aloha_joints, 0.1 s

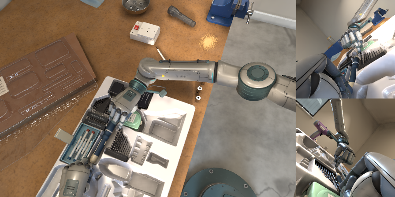R joints 77 13 83 31 16 -79 -80, 650 38 82, 2 64 -77, 0 77 64, 0, tips 21 45 80, 18 50 119, 6 37 88, -8 32 78, -20 32 71. L joints 115 30 11 68 71 -65 -106, 646 202 79, 21 -40 -89, -39 80 -45, 0, tips 22 -45 80, 19 -42 115, 6 -36 86, -9 -32 78, -20 -32 71. Torso joints 765. Camera 440 162 738, 25 -36 -90, -84 -54 -2
[2.007, 0.520, 0.197, 1.189, 1.235, -1.133, -1.846, 0.00, 0.022, -0.045, 0.080, 0.019, -0.042, 0.115, 0.006, -0.036, 0.086, -0.009, -0.032, 0.078, -0.020, -0.032, 0.071, 1.343, 0.222, 1.452, 0.549, 0.284, -1.387, -1.400, 0.00, 0.021, 0.045, 0.080, 0.018, 0.050, 0.119, 0.006, 0.037, 0.088, -0.008, 0.032, 0.078, -0.020, 0.032, 0.071, 0.765]

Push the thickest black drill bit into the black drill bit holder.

[1.949, 0.511, 0.206, 1.150, 1.235, -1.138, -1.851, 0.00, 0.021, -0.045, 0.080, 0.021, -0.037, 0.113, 0.006, -0.036, 0.087, -0.009, -0.032, 0.078, -0.020, -0.032, 0.071, 1.333, 0.170, 1.458, 0.455, 0.298, -1.440, -1.381, 0.00, 0.021, 0.045, 0.080, 0.018, 0.047, 0.117, 0.006, 0.037, 0.087, -0.008, 0.032, 0.078, -0.020, 0.032, 0.070, 0.763]
